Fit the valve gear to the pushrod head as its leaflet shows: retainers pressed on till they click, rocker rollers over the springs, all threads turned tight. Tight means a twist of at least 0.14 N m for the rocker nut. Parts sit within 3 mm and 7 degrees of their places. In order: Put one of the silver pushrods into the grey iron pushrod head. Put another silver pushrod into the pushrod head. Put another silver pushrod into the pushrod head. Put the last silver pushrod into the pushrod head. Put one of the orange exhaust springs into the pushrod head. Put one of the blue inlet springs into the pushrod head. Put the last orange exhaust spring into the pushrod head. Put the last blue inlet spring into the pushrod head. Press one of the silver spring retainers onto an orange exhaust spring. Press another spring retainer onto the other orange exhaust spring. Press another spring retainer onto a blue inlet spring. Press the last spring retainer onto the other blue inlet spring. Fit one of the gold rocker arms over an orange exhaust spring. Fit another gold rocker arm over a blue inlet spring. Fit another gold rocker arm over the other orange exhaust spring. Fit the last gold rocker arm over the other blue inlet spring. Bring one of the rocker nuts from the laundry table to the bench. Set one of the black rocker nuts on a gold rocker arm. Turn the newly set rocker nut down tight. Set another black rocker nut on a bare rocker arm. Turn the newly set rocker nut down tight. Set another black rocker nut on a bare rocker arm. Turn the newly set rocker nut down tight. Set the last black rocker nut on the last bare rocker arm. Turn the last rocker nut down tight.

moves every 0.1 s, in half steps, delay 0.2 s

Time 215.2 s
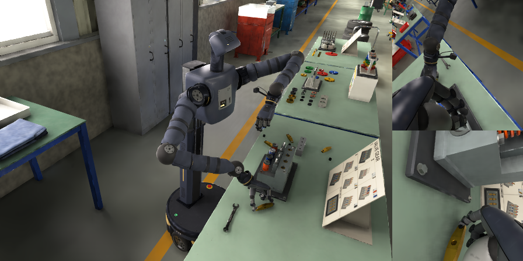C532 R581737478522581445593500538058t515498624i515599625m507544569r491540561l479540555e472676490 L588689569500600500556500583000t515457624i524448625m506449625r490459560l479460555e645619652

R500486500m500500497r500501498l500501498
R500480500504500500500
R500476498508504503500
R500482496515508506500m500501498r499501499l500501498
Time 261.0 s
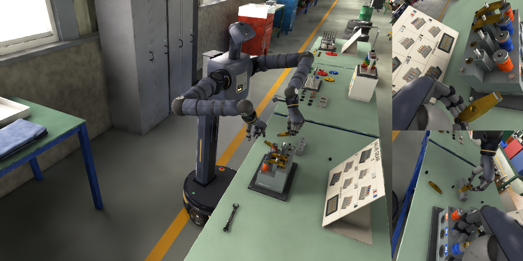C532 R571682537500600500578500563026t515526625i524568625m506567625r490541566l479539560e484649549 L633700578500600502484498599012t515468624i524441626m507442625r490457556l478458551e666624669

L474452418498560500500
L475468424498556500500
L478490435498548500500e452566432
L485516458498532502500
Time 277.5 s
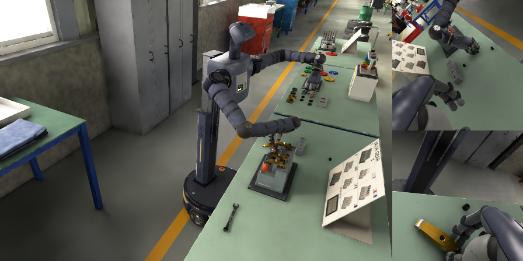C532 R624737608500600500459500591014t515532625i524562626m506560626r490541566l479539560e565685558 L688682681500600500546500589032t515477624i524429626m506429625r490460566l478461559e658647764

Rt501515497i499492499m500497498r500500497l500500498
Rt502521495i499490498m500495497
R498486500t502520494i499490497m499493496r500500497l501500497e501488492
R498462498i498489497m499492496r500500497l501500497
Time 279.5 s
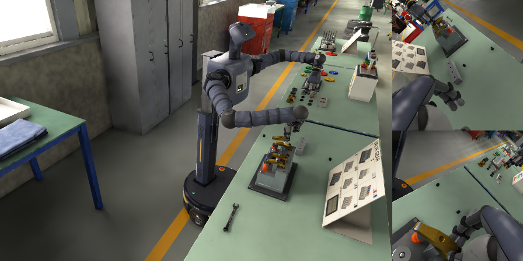C532 R618689546500600500527499596012t514533625i523561626m506559625r490543556l478541551e542659540 L688682681500600500546500589032t515477624i524429626m506429625r490460566l478461559e658647764

R500524480498506500500
R499512494
R498502500
hold
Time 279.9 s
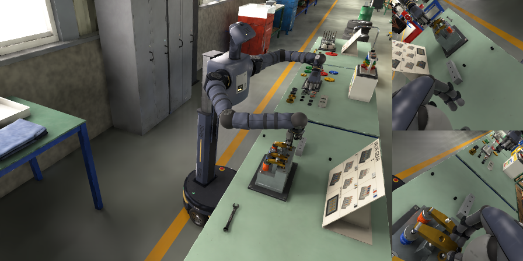C532 R617692537500600500537500593012t514533625i523561626m506559625r490543556l478541551e541659540 L688682681500600500546500589032t515477624i524429626m506429625r490460566l478461559e658647764

hold
R502504502502506504500
R504506502503510508500
R504508500503510508500e506494501
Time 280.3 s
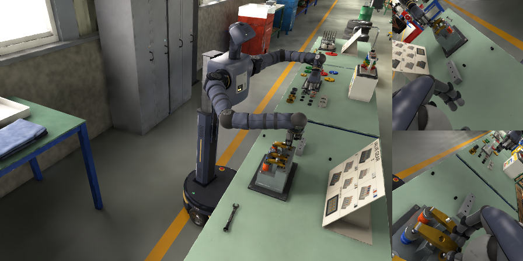C532 R617692537500600500537500593012t514533625i523561626m506559625r490543556l478541551e541659540 L688682681500600500546500589032t515477624i524429626m506429625r490460566l478461559e658647764

R502508500501508506500
R500510500502506504500
R498514502
R500518500t504518494i498488496m500493497
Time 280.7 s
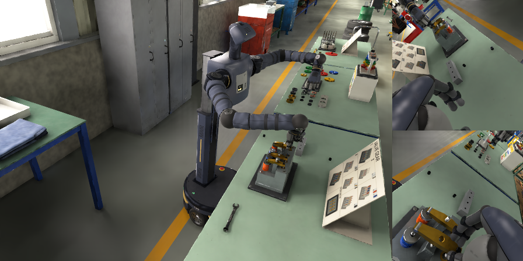C532 R618694537494600502544500590012t514533625i523561626m506559625r490543556l478541551e541659540 L688682681500600500546500589032t515477624i524429626m506429625r490460566l478461559e658647764

R500524500
R500524500
R500522500
R500512502
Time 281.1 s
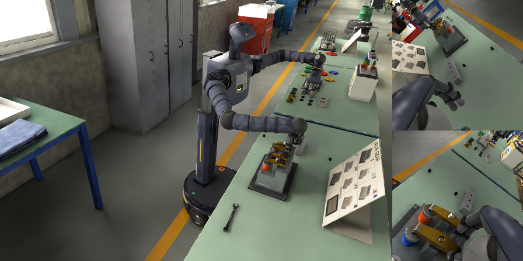C532 R618699537493600503544500590012t514533625i523561626m506559625r490543556l478541551e541661540 L688682681500600500546500589032t515477624i524429626m506429625r490460566l478461559e658647764

R500504502
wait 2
Rt502509498i499494498m500497499
Rt500501500i500501500m500499500
Rt500499500i500502500m500502500
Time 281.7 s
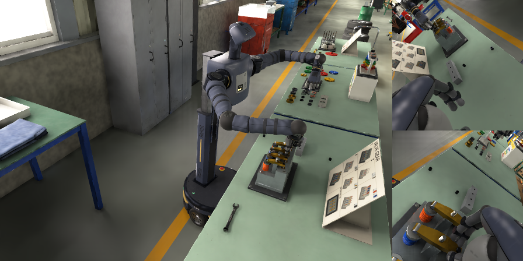C532 R618701537494600503544500590012t514532625i523560626m506559625r490543556l478541551e541662540 L688682681500600500546500589032t515477624i524429626m506429625r490460566l478461559e658647764

Rt500498500i500503500m500503500
Rt500497500i500504500m500504500
Rt501494499i500506500m500506500r500499502l500499501
Rt501495499r500496504l501498505
Rt501497500i500502500r500499505l500499504
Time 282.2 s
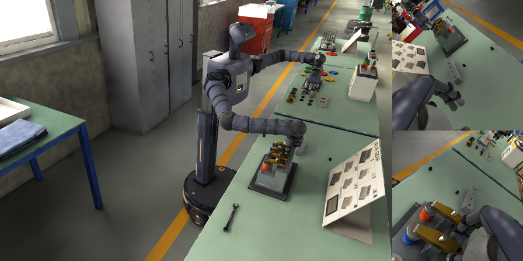C532 R618701537494600503544500590019t514529625i523564626m506563625r490543556l478541551e541662540 L688682681500600500546500589032t515477624i524429626m506429625r490460566l478461559e658647764

Rt501500500r500499503l500499503
Rr499501505l500500502
hold
R500498500l501500502
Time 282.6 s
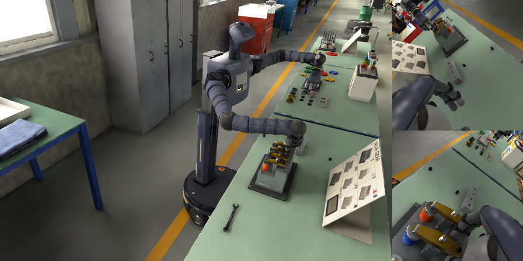C532 R618701537494600503544500590026t515526625i523567626m506567625r490541560l478540555e541662540 L688682681500600500546500589032t515477624i524429626m506429625r490460566l478461559e658647764

R500488500r500500502
R500470500l500500502
R502448504500498500500l500500502
R505428511500494500500r500499501
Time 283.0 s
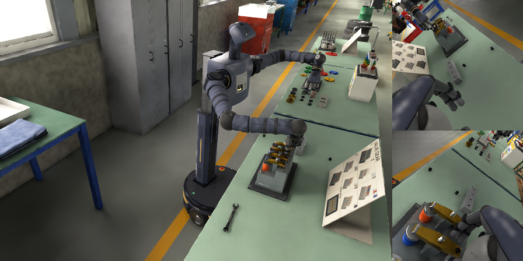C532 R618699537493600503544500590026t515526624i523567626m506567625r490541565l479539557e541662540 L688682681500600500546500589032t515477624i524429626m506429625r490460566l478461559e658647764

R514436534500484500500
R528468568498468498500l501500501e541484507
R538506587498458498500e551502514
R539538591500456498500e556516519
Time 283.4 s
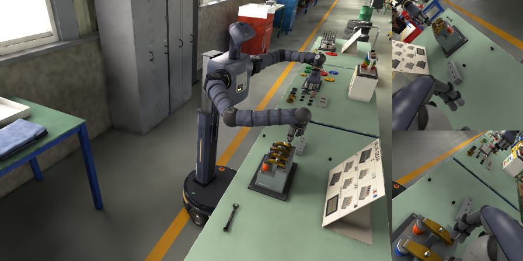C532 R620686543494600502536500593026t515526624i523567626m506567625r490541566l478539559e545657540 L688682681500600500546500589032t515477624i524429626m506429625r490460566l478461559e658647764

R540556589500456498500
R538560589500458498500
R536558589500458498500
R536558589502458496500
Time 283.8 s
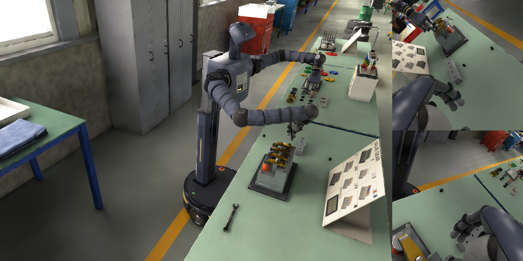C532 R629695563495600499502501600026t515526624i523567626m506567625r490540566l479539560e556659544 L688682681500600500546500589032t515477624i524429626m506429625r490460566l478461559e658647764

R538558589502458496500
R538560589500456498500e568520553
R538558589500456498500e570506557
R538556587502458496500e567500560
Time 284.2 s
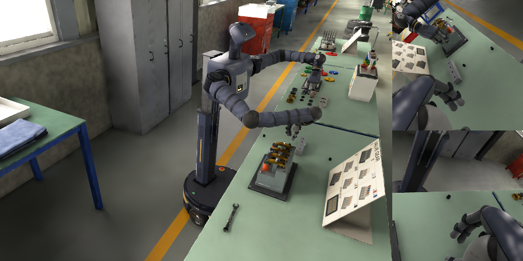C532 R637708583498600499470500595026t515526624i523567626m506567625r490540566l479539560e571667553 L688682681500600500546500589032t515477624i524429626m506429625r490460566l478461559e658647764

R535552581502462496500e561504564
R528548568500468498500
R521544547500478498500
R509542523500488498500
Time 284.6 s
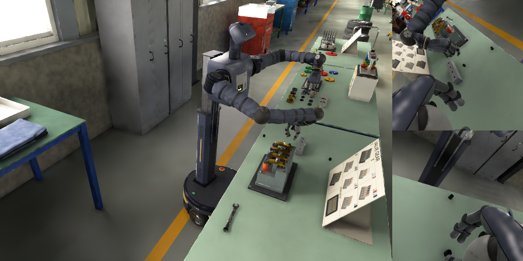C532 R645721601499600500442500581026t515526624i523567626m506567625r490540566l479539560e586668567 L688682681500600500546500589032t515477624i524429626m506429625r490460566l478461559e658647764

R501530508
R500512500
hold
hold
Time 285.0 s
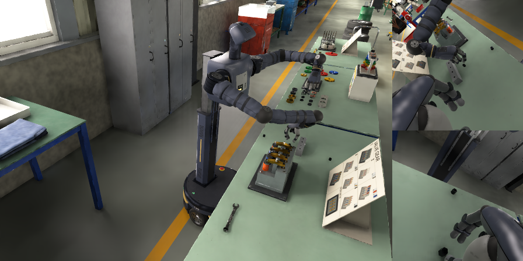C532 R647728606500600500435500576026t515526624i523567626m506567625r490540566l479539560e591671575 L688682681500600500546500589032t515477624i524429626m506429625r490460566l478461559e658647764

hold
R500512502500494500500t500503499i500497499m500499499
R500526502502490500500t500508498i500495499m500497499r500500498l500500498e508500513
R500530500502492500500t500503500i500498500m500499500r501500500l500499500e508500513
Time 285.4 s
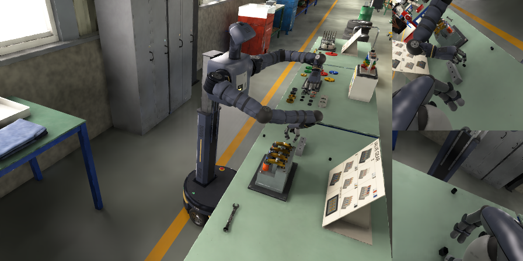C532 R648729606500600500435500576026t515526624i523567626m506567625r490540566l479539560e591671575 L688682681500600500546500589032t515477624i524429626m506429625r490460566l478461559e658647764

R500526500t500505499i500498499m500498499r500500499l500500499e505500509
R500526500t500496501i500502500m500501501r500500501l500500501
R500522500t500497501
R498512500
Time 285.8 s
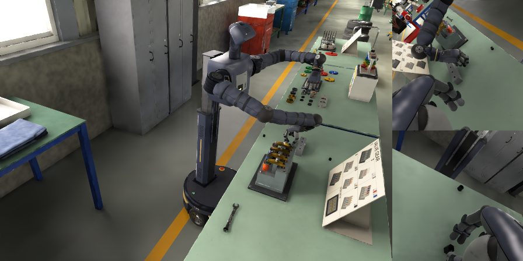C532 R648735607500600501431499573017t515532623i523563625m506565624r490540565l479539559e593672578 L688682681500600500546500589032t515477624i524429626m506429625r490460566l478461559e658647764

R500504500
R500500500
hold
Rt500505500i500497501m500495500
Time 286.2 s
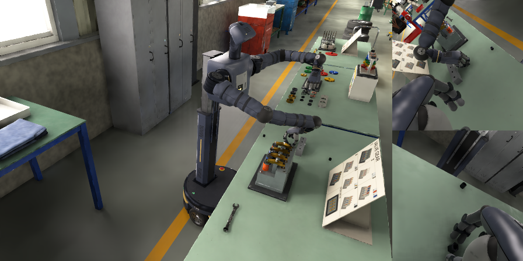C532 R648738606500600501431500573023t515528625i523565625m506566625r490540566l479539559e593673579 L688682681500600500546500589032t515477624i524429626m506429625r490460566l478461559e658647764

Rt500506500
Rt500506500i500496500m500494500
Rt500505500i500493500m500494500
Rt500505500m500494500
Rt500505500i500494500m500494500
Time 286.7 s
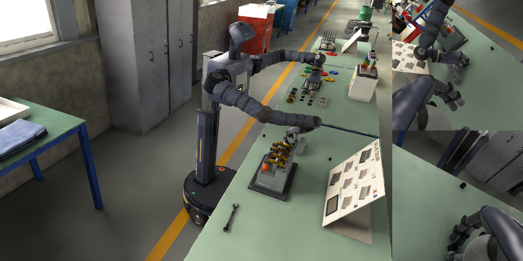C532 R648737607500600501431500573014t515533625i523562626m506561626r490540566l479539559e593673579 L688682681500600500546500589032t515477624i524429626m506429625r490460566l478461559e658647764

Rt500502499i500497499m500499499
Rt501506497i500496498m500498498r500500499l500500499
R500496500t501509497i499495498m500497498r500500497l501500497
R500476498
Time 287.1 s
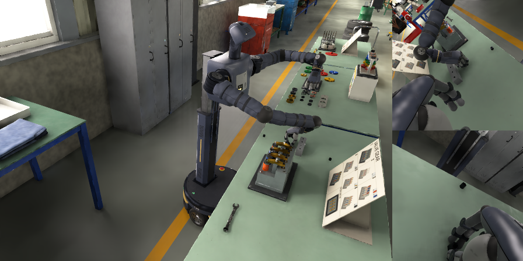C532 R648737607500600501431500573007t515535625i524558626m507556626r490540566l479539559e593673579 L688682681500600500546500589032t515477624i524429626m506429625r490460566l478461559e658647764

R498452498r500500497
R495426493500502500500r500500497l501500498
R492408487500504500500l500500498e488456462
R487398474500510500500e481450453
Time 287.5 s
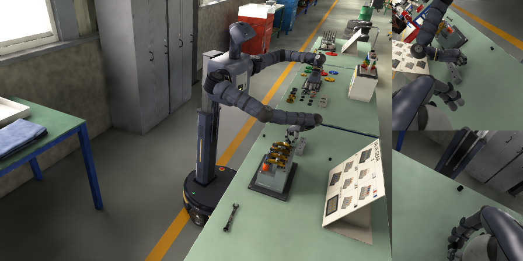C532 R648732606500600501431500573006t515536624i524558626m507557625r490540563l479539557e592671577 L688682681500600500546500589032t515477624i524429626m506429625r490460566l478461559e658647764

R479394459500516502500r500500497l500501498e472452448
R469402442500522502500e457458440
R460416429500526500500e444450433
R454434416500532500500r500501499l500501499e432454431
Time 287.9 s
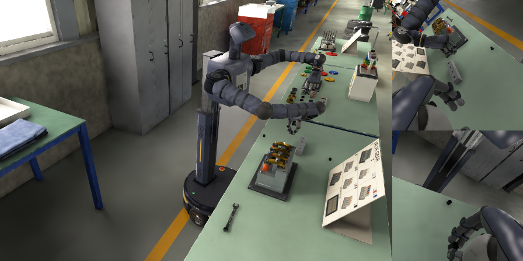C532 R645710601500600500437500578006t515536624i524558626m507557625r490540560l479539555e588661567 L688682681500600500546500589032t515477624i524429626m506429625r490460566l478461559e658647764

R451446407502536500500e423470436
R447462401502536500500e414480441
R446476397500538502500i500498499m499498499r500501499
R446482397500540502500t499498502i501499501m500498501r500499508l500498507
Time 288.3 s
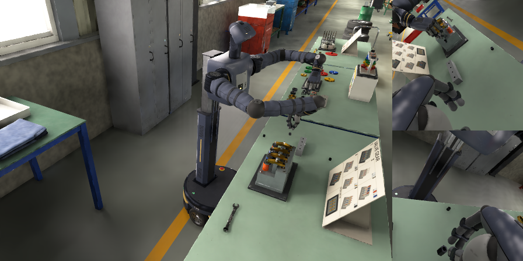C532 R635694583501600500457500590000t516542623i523554625m507554624r490541558l479541553e572652552 L688682681500600500546500589032t515477624i524429626m506429625r490460566l478461559e657646764

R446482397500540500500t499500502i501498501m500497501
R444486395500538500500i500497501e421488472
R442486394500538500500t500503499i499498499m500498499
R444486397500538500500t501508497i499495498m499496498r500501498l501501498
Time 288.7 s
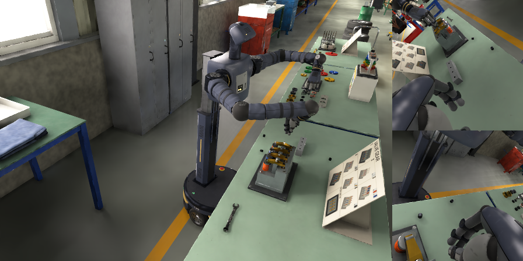C532 R623689560500600500486500599000t515541624i524553626m506552625r490540564l478539558e553650542 L688682681500600500546500589032t515477624i524429626m506429625r490460566l478461559e658647764

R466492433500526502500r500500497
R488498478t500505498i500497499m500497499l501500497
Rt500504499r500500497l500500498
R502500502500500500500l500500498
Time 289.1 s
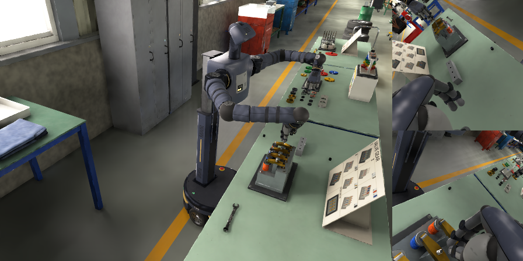C532 R612687539500600501512499599000t515543624i524551625m506551625r490541564l479540558e540649539 L687682680500600500546500589032t515477624i524429626m506429625r490460566l478461559e658647764

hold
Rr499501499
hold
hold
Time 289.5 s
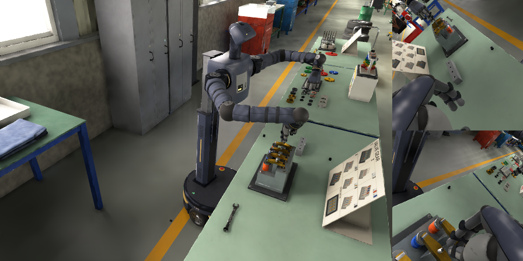C532 R612687539500600501513499599000t515542624i524551625m507551625r490540561l479540556e539649539 L688682681500600500546500589032t515477624i524429626m506429625r490460566l478461559e658647764

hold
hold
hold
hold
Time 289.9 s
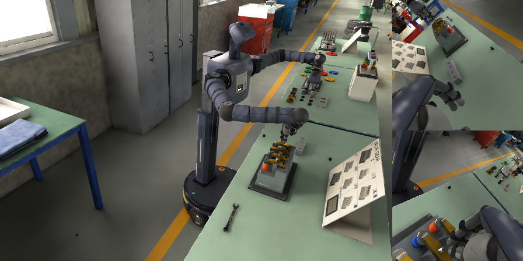C532 R612687539500600501513499599000t515542624i524551625m507551625r490541561l479540555e539649539 L688682681500600500546500589032t515477624i524429626m506429625r490460566l478461559e658647764

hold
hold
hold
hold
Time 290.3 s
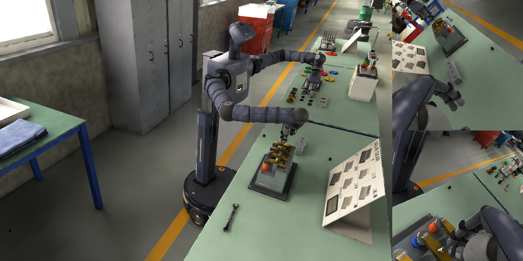C532 R612687539500600501513499599000t515542624i524551625m507551625r490541561l479540555e539649539 L688682681500600500546500589032t515477624i524429626m506429625r490460566l478461559e658647764

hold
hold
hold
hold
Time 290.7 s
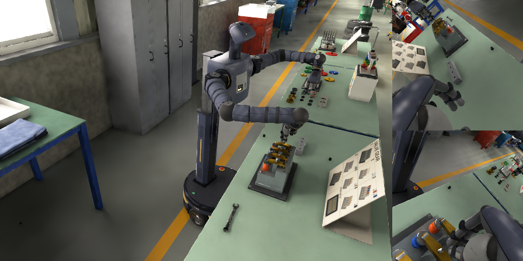C532 R612687539500600501513499599000t515542624i524551625m507551625r490541561l479540555e539649539 L688682681500600500546500589032t515477624i524429626m506429625r490460566l478461559e658647764

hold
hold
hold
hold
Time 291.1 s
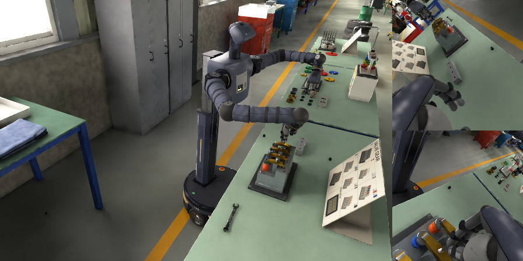C532 R612687539500600501513499599000t515542624i524551625m507551625r490541561l479540555e539649539 L688682681500600500546500589032t515477624i524429626m506429625r490460566l478461559e658647764

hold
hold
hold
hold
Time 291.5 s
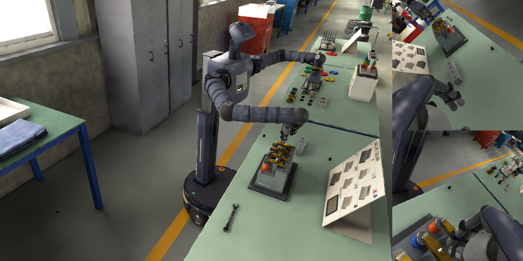C532 R612687539500600501513499599000t515542624i524551625m507551625r490541561l479540555e539649539 L688682681500600500546500589032t515477624i524429626m506429625r490460566l478461559e658647764

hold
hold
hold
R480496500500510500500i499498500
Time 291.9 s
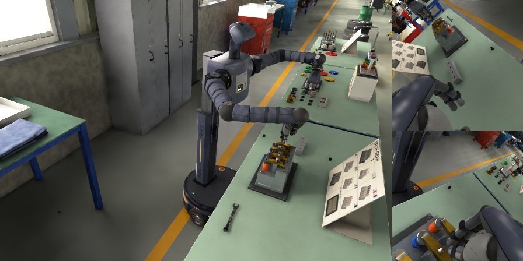C532 R612687539500600501513499599000t515542624i524551625m507551625r490541561l479540555e539649539 L688682681500600500546500589032t515477624i524429626m506429625r490460566l478461559e658647764

R458494497500522500500t500501499i500502500m500501499r500500501
R434492494500534500500t500492500i501509501m500509500r500500502l500500502
R418490494500544500500t500486500i500513500m500514500r500499505l501499503
R404488494500552500500t500486500i500513500m500513501
